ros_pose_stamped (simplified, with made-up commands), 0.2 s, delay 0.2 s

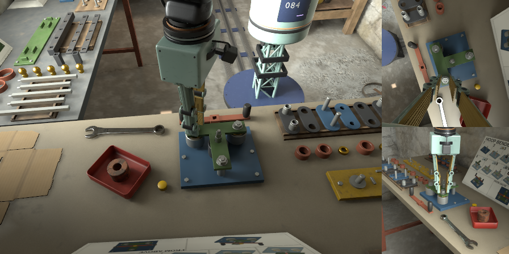R 760 -459 95, 0 0 -100, 91 -41 0, 28. Camera 1179 -469 562, -65 0 -76, 6 100 -5
pose: {position: {x: 0.7603, y: -0.4585, z: 0.0950}, orientation: {x: -0.841, y: -0.541, z: 0.001, w: 0.001}}
gripper: {position: 0.0281}

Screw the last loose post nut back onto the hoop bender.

pose: {position: {x: 0.7600, y: -0.4590, z: 0.0951}, orientation: {x: -0.660, y: -0.751, z: 0.001, w: 0.001}}
gripper: {position: 0.0002}
